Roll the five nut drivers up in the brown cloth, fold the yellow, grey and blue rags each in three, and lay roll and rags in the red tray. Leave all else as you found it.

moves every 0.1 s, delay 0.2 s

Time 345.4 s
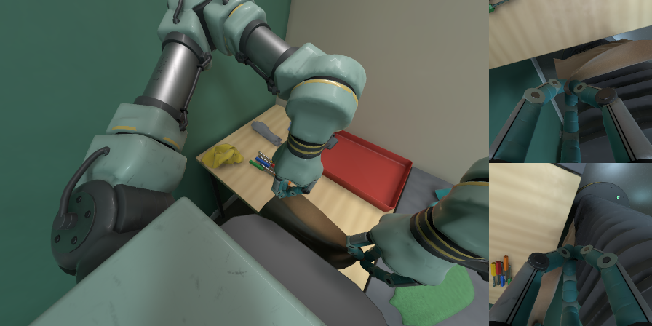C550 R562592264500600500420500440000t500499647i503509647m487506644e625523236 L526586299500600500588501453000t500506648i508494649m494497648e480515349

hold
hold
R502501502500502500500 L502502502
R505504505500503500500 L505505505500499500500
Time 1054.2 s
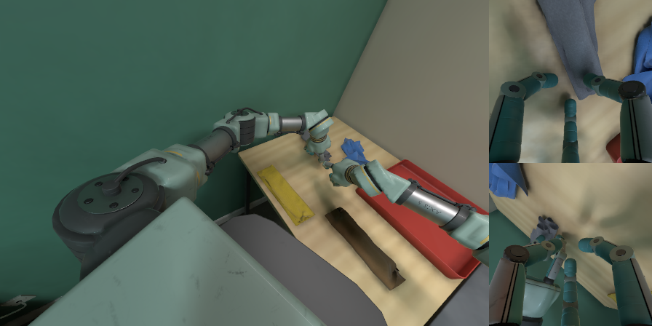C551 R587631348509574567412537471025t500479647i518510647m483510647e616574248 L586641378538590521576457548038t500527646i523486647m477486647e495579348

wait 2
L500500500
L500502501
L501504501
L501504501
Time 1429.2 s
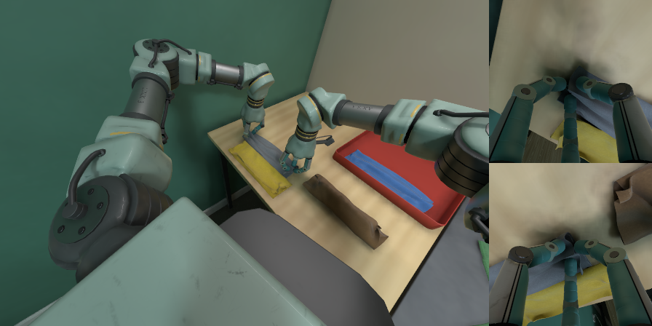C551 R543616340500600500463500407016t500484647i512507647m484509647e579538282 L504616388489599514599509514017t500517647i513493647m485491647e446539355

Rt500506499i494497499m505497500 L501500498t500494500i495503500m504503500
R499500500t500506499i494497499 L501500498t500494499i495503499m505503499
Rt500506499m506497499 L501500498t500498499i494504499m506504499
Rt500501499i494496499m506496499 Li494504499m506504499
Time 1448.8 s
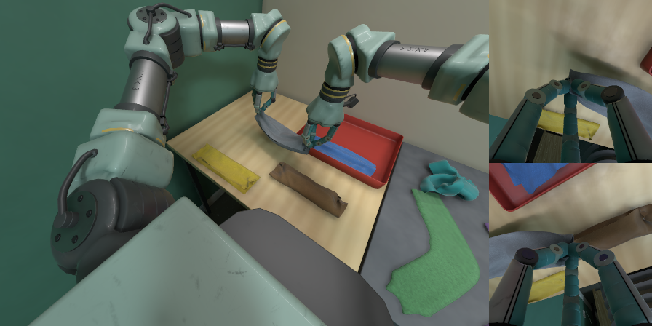C550 R550585342500600500488500401000t500490646i504500646m495505647e576518276 L512585388494599508599505512002t500510647i505496648m491495647e451522354

R515498497500499500500 L512499495
R517499496500499500500 L514498495500499500500
R519499496500498500500 L517498494500498499500
R522499495 L519498494
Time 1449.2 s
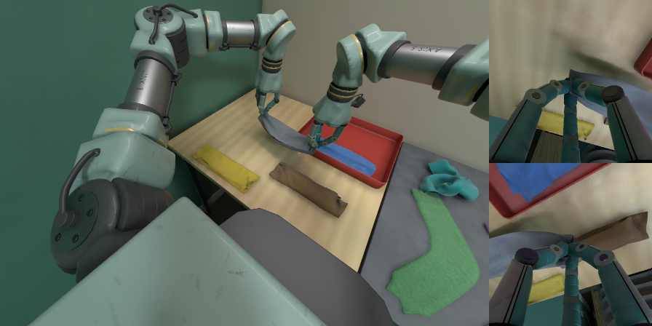C550 R555584341500600499489499401000t500490646i504500646m495505647e578518275 L516585387494599508599505513002t500510647i505496648m491495647e454522354

R524498495500498500500 L521498493500498499500
R525499495500498499500 L522498493500498500500
R526499495 L523498492500498500500
R527499496501498499500 L523498492500498500500
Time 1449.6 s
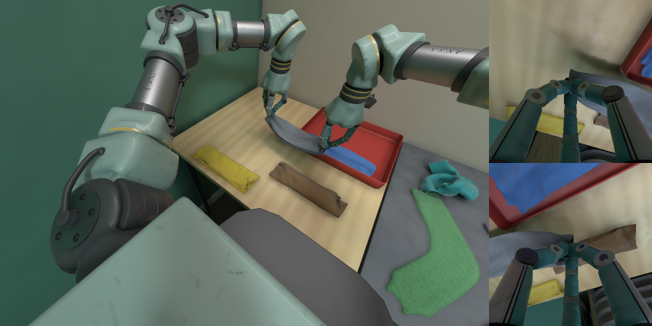C550 R562585340500600499491499400000t500490646i504500646m495505647e582518273 L523585385494600508599504515002t500510647i505496648m491495647e459522354

R527498496 L522498493499498499500
R526498495500498500500 L522499493499498499500
R526499495500498500500 L522499493500498499500
R526499495500498500500 L523499492500498500500
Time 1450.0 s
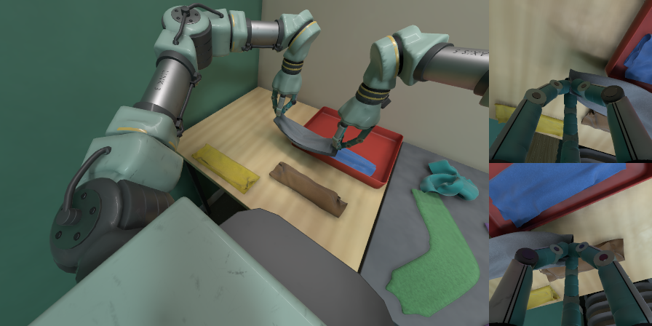C550 R572585339501600500493500400000t500490646i504500646m495505647e586518270 L531585383494600507598504518002t500510647i505496648m491495647e467522354

R527499495500498499500 L523498492500498500500
R526498495500498499500 L523498492500498500500
R526499495500498500500 L522498493500498499500
R525499495500498500500 L522499493500498499500
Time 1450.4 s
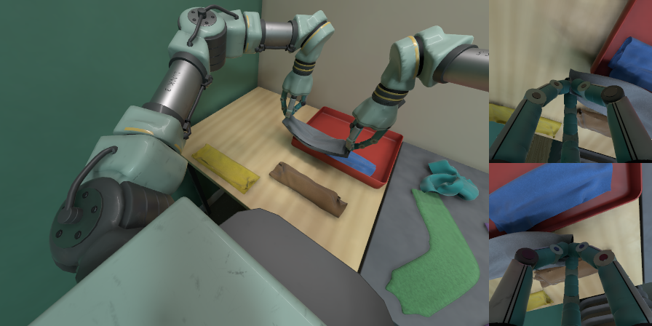C550 R582585338501600500496500400000t500490646i504500646m495505647e590518268 L539585381494600506598504520002t500510647i505496648m491495647e475522353

R526499495500498500500 L522499493500498499500
R526500496500498499500 L523499492500498500500
R526501496500498499500 L522500493500498500500
R525503497500498499500 L521502494500498500500
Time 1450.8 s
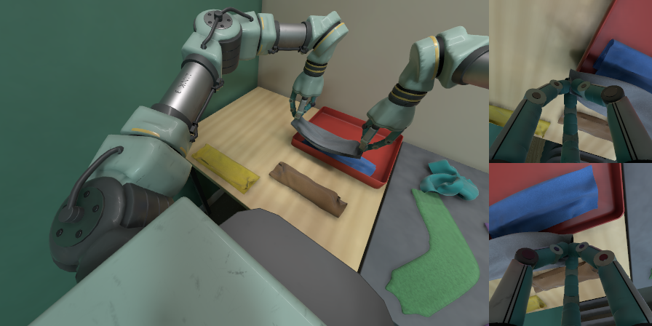C550 R591585337501600499498499400000t500490646i504500646m495505647e593519266 L547585379495600506597504523002t500510647i505496648m491495647e482523351

R524504497500498499500 L519504495500498500500
R522506498500497499500 L518505495500498499500
R521506498 L517506496500497499500
R520507499500498498500 L515507497
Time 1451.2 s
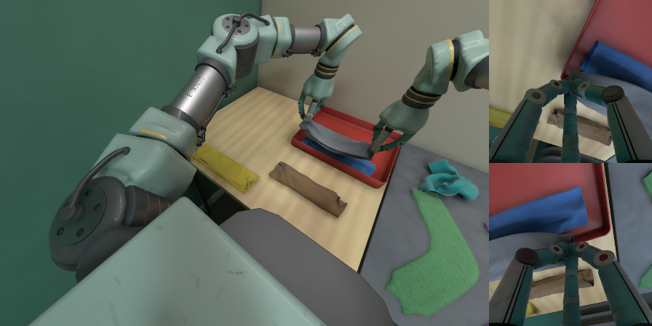C550 R600586337502600499501499400000t500490646i504500646m495505647e595521266 L555586377495600505597504525002t500510647i505496648m491495647e491524349

R518508499499498498500 L514509497500498500500
R515509499 L512509497
R511509498 L509509497501499500500
R508510498500499499500 L506509498501499500500
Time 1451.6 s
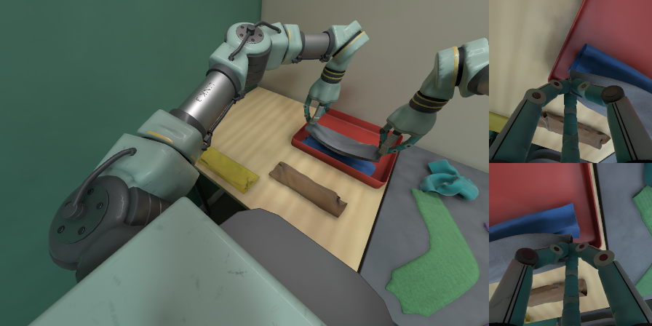C550 R607589337504600498504498400000t500490646i504500646m495505647e595525267 L560589377495600504596504528002t500510647i505496648m491495647e497527347

R506510498 L504510498
R503511498 L502511498500499500500
R501512498 L501511498
R500512498 L500511498
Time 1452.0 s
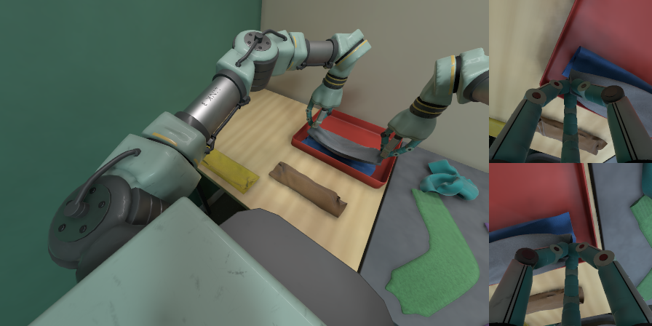C550 R610593337505600498505498400000t500490646i504500646m495505647e595528268 L563593376495600505596504529002t500510647i505496648m491495647e500530345

R499510498 L499510498
R499508498 L499508498
R499506497 L499506499
R499504497 L499503499
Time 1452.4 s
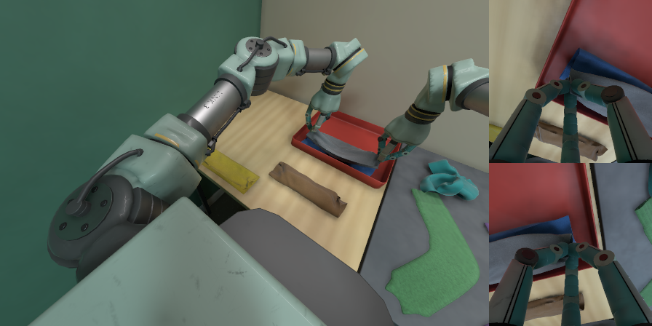C550 R611598337505600498505498400000t500490646i504500646m495505647e595530268 L563598376495600505596504529002t500510647i505496648m491495647e501532346

hold
hold
hold
hold
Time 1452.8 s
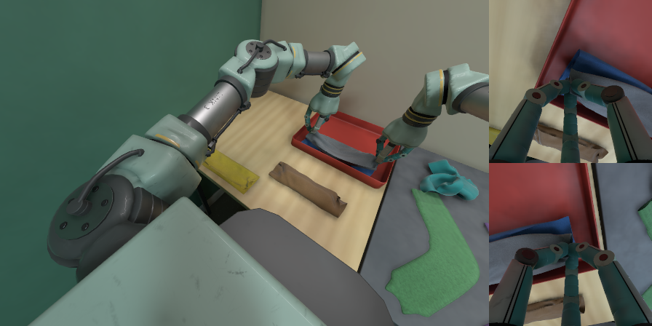C550 R611599337505600498505498400000t500490646i504500646m495505647e596531268 L563599376495600505596504529002t500510647i505496648m491495647e501534346

L499499498
hold
L498499498
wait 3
R499501498500500499500 L499501498501500501500
R499503498499500498500 L500503498502500502500
R498505498498500496500 L500506498503500503500
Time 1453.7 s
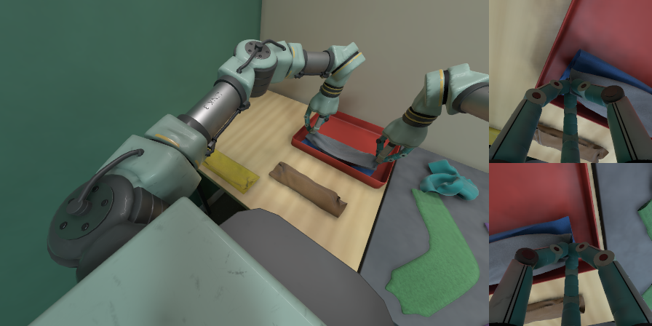C550 R611599337505600498505498400000t500490646i504500646m495505647e596531268 L563599376495600505596504529002t500510647i505496648m491495647e501534346

R499506498497500496500 L500506498503500503500
R498507499497500495500 L500507498504500504500
R499507499497500495500 L500506498504500504500
R498507498498500495500 L500507498504500504500
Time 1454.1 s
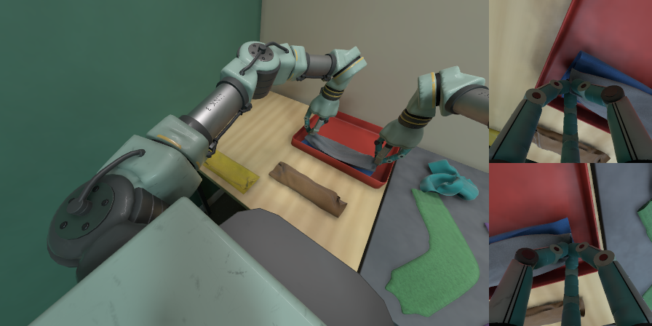C550 R611601337509600496505496400000t500490646i504500646m495505647e594532269 L563601376492599508595506530002t500510647i505496648m491495647e502535345

R499507498498500495500 L499506498503500503500
R498507498498500495500 L500507497503500503500
R498507498497500495500 L500507497504500503500
R498507498497500495500 L500507498504500504500
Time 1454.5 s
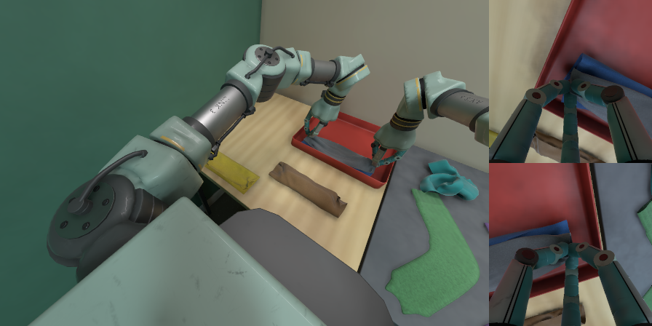C550 R611604337514599493504492400000t500490646i504500646m495505647e592534271 L563604376487598512595509530002t500510647i505496648m492495647e505536344

R499507498497500496500 L499507498504500504500
R499506498498500496500 L500507498503500504500
R499506498498500495500 L500507498503500503500
R499505497498500496500 L500505498503500503500
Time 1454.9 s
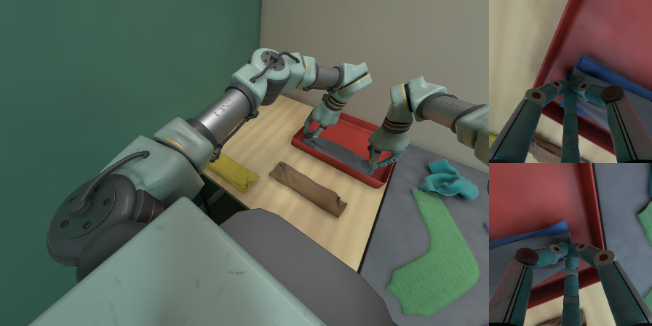C550 R610607337520597489504488401000t500490646i504500646m495505647e589536274 L564607376483597516595512530002t500510647i505496648m492495647e508537342

R498505497498500497500 L499504498503500502500
hold
R499501498
R500499498500500499500
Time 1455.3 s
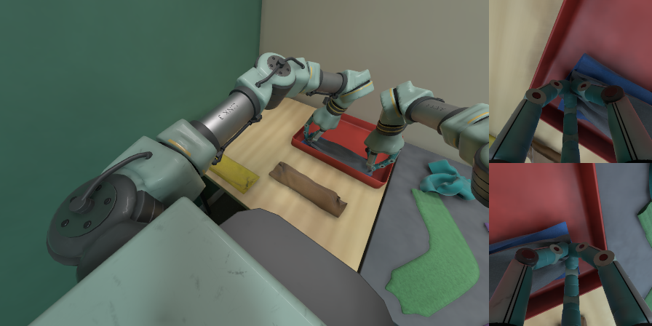C550 R610610337525596487503485401000t500490646i504500646m495505647e586538276 L564610376479596520594514531002t500510647i505496648m492495647e510538341

hold
hold
Rt500511494m516489488 Li481512486
Rt500504497i493498494m507494493 Lt500493495i490507491m510506493
